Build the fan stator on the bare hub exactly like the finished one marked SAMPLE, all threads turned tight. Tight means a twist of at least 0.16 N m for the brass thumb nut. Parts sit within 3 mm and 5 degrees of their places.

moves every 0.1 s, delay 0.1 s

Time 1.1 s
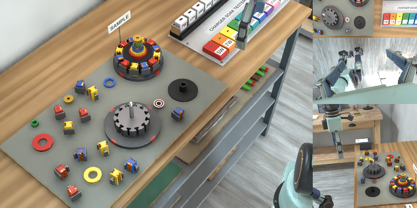C550 R556692470500600500543500590138e582614387

hold
B503502496
B509508487
B518516475
B526523464
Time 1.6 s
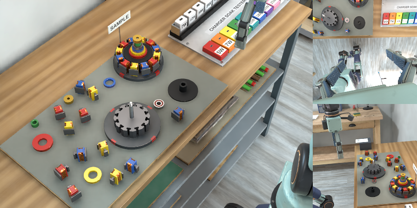C550 R556692470500600500545500589138e580614386

B532528456
B535530451
B535529452
B532527455
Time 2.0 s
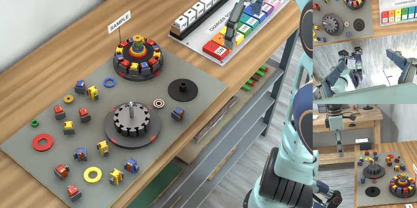C550 R551692469500600500557500582138e565614383

B527523462
B518516474
B509508487
hold
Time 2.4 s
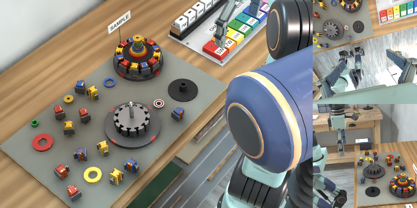C550 R548692469500600500565500576138e552614382

hold
hold
hold
hold
R499500500
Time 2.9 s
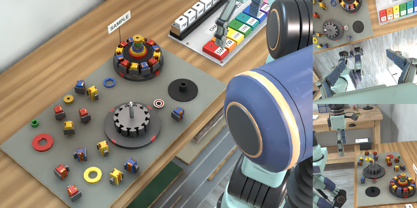C550 R548692469500600500565500576138e551614382

R496502499500500500460
R491508497500501500460
R485517496500501500460
R479528495500501500460
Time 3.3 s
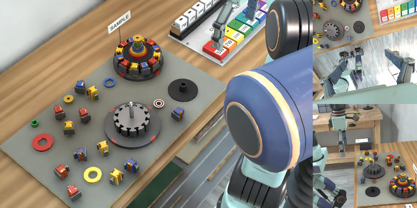C550 R546695468500600500565500576126e551614382

R476537494500501500460
R475541493500502500460
R474542494500502500460
R474541494501501500460
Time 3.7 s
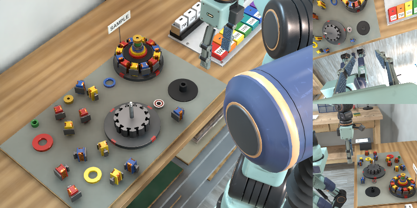C550 R535711466500600499567500574069e550615383

R474541493501501501468
R474542493500502501500
R474542494
R475541494501501501500
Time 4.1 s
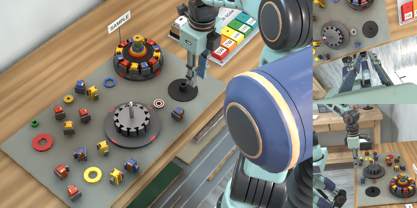C550 R524729463500600499569500573030e551616390

R477541494501502501500e501509527
R483539496e501510529
R489536498e499510527
R494526498e499508519
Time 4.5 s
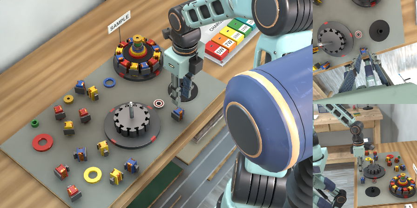C550 R515747461500600500570500571030e551620402

R498514499
R500505500
hold
hold
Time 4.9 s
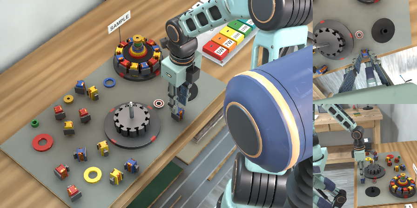C550 R514753461500600500570500571030e551622408

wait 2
R500505500
R500509500
R500511500499500499500
R500510500
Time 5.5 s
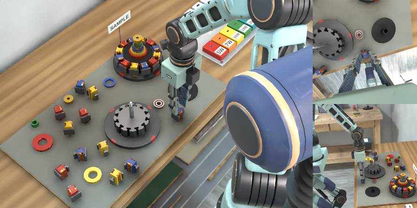C550 R514755461500600500570500571030e551623409

R500507500
hold
hold
R500500500500501500471
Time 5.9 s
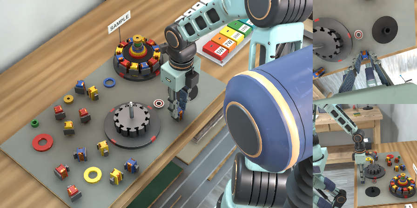C550 R514758461501600499570500571029e550624412

hold
hold
hold
hold
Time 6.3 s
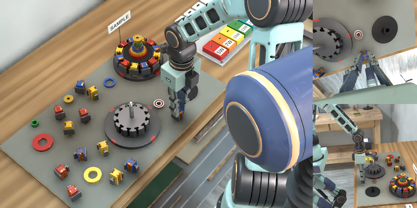C550 R514758461501600499571500571020e550624412

hold
hold
hold
R498491498500497500500
R494481495500493500500
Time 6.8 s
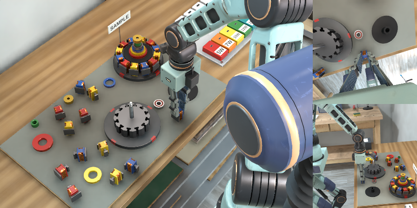C550 R514757461501600499570500571019e550624412

R485468489501483500500
R475461482500472500500
R466470474500461500500
R460487470499455500500
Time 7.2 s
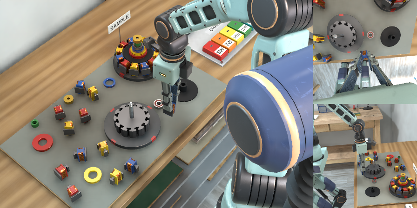C550 R506743455501600500545499589019e549619402

R459497469499453500500
R462499471499457500500e496503507
R471500478499468501500
R481501486500478501500
